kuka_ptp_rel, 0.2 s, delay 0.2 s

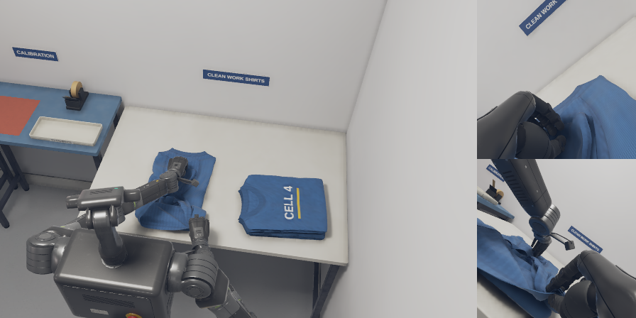R joints -8 32 -35 119 -40 -31 63, 405 -118 857, 62 17 -76, 74 20 64, 0, tips 13 40 123, 23 53 126, 4 56 128, -13 47 122, -28 49 109. L joints 56 -9 -63 28 -18 -34 79, 700 -10 820, 42 0 -91, -91 0 -42, 7, tips 15 -38 123, 21 -60 125, 4 -61 125, -13 -61 121, -28 -63 110. Torso joints 349. Base. Camera -580 -375 2444, 65 6 -76, 14 -99 4

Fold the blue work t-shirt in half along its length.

R: PTP_REL {A1 0.43, A2 -0.01, A3 -0.14, A4 -0.36, A5 0.39, A6 -0.03, A7 -0.08}
L: PTP_REL {A1 0.52, A2 -0.91, A3 -0.01, A4 -2.34, A5 -0.26, A6 1.20, A7 0.53}
L: GRIP(18.3)
L: SET_thumb({thumb_x 0.0, thumb_y 1.1, thumb_z 0.1})
SET_base({forward 8.4, left 0.0, turn_left 0.00})
